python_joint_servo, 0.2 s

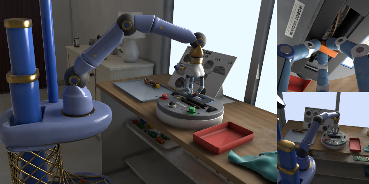R joints 13 37 -2 70 1 73 -30, 594 -134 878, 0 0 -100, 96 27 0, 10, tips 0 -12 146, 13 7 146, -11 6 147. Torso joints 383. Base. Camera 30 -1174 1271, 26 91 -32, 96 -26 3
arm.servo_j([0.230, 0.646, -0.027, 1.224, 0.015, 1.275, -0.524])
arm.gripper.move(0.010)
arm.move_thumb(0.000, -0.012, 0.146)
arm.move_index(0.013, 0.007, 0.146)
arm.move_middle(-0.011, 0.006, 0.147)
torso.move(0.383)
base.move(0.000, 0.000, 0.000)

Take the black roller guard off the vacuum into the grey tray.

arm.servo_j([0.230, 0.645, -0.027, 1.210, 0.015, 1.293, -0.524])
arm.gripper.move(0.000)
arm.move_thumb(0.000, -0.002, 0.141)
arm.move_index(-0.003, -0.001, 0.138)
arm.move_middle(0.004, -0.002, 0.138)
